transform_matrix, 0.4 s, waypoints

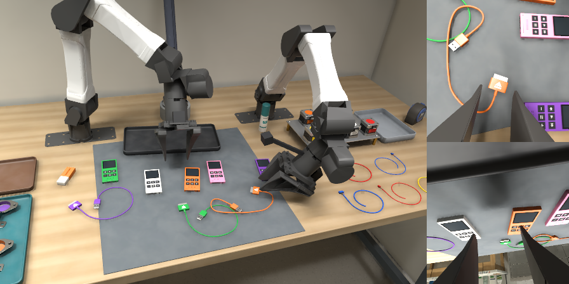R 276 -59 43, 57 -8 -82, 9 100 -3, 56. L 418 132 35, -17 -50 -85, -94 35 -2, 40. Camera 1041 -236 642, -77 28 -57, 30 95 6
right matrix: -0.817 0.088 0.570 0.276 0.055 0.996 -0.076 -0.059 -0.574 -0.031 -0.818 0.043; gripper: 0.056
left matrix: -0.305 -0.938 -0.166 0.418 -0.794 0.346 -0.500 0.132 0.526 -0.021 -0.850 0.035; gripper: 0.040

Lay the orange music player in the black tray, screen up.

right matrix: -0.796 0.252 0.551 0.297 0.206 0.968 -0.144 -0.023 -0.570 -0.001 -0.822 0.035
left matrix: -0.416 -0.878 -0.235 0.414 -0.748 0.478 -0.461 0.124 0.517 -0.016 -0.856 0.020
